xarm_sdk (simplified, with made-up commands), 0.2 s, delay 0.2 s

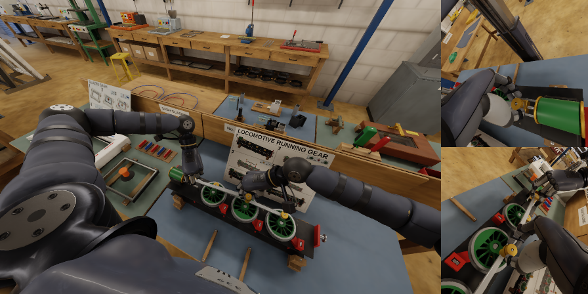R 381 45 180, 0 0 -100, -22 97 0, 18, tips 15 30 124, 24 62 125, 6 63 125, -10 43 56, -22 42 51. L 349 286 181, 0 0 -100, 78 62 0, 20, tips 16 -28 125, 24 -62 124, 6 -64 125, -10 -40 65, -22 -40 57. Base. Camera 121 35 721, 60 30 -74, 45 -89 0
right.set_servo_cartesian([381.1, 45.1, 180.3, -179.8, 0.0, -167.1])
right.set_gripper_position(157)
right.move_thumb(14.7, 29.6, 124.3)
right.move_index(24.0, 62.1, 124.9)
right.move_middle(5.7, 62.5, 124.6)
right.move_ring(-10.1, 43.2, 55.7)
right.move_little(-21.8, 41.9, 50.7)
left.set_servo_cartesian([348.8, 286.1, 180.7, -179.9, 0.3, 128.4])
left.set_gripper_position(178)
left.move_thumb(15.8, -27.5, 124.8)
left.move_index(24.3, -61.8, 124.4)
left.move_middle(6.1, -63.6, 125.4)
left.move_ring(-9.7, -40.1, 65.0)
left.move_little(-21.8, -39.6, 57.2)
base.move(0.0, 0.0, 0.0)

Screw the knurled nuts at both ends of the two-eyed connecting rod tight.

right.set_servo_cartesian([379.9, 45.6, 180.5, -179.6, -0.1, -210.0])
right.set_gripper_position(27)
right.move_thumb(16.6, 40.5, 121.3)
right.move_index(23.0, 58.1, 123.9)
right.move_middle(5.7, 59.6, 123.6)
right.move_ring(-10.3, 43.6, 55.5)
right.move_little(-21.2, 41.1, 51.5)
left.set_servo_cartesian([349.0, 285.7, 180.8, -179.9, -0.1, 85.5])
left.set_gripper_position(39)
left.move_thumb(16.6, -32.7, 124.5)
left.move_index(24.2, -61.9, 125.5)
left.move_middle(6.2, -62.4, 125.1)
left.move_ring(-9.7, -40.1, 66.4)
left.move_little(-20.9, -39.5, 59.2)
base.move(0.1, 0.0, 0.0)
